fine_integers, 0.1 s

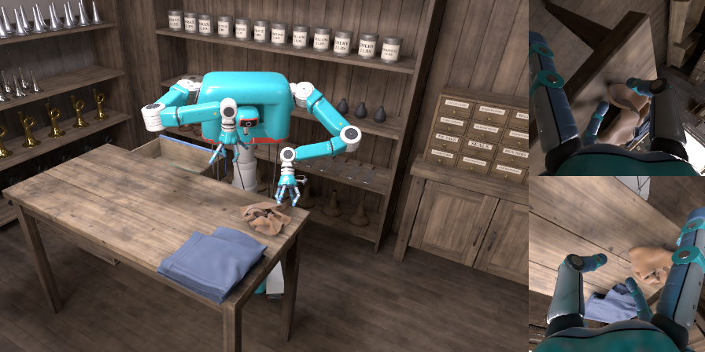R 369 -82 1026, -1 0 -100, 77 64 0, 40, tips 0 -27 123, 96 0 109, 0 27 123, -97 0 108. L 428 167 825, 62 -4 -78, 38 89 25, 40, tips 0 27 123, 96 0 109, 0 -27 123, -96 0 109. Base. Camera 1809 -87 1774, -86 9 -50, 9 100 3
36878,-8171,102577,-13294,-28399,-8,4033,0,-2697,12319,9612,0,10855,0,2676,12310,-9665,0,10819,42782,16660,82453,5916,23999,1520,4029,0,2684,12295,9620,0,10860,0,-2685,12307,-9600,0,10881,0,0,0

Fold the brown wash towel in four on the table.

36848,-8168,102553,-13292,-28394,-4,3986,0,-2636,12306,9674,0,10782,0,2648,12302,-9662,0,10832,42806,16675,82309,5928,24006,1537,4044,0,2722,12288,9559,0,10885,0,-2719,12320,-9623,0,10862,8,0,1
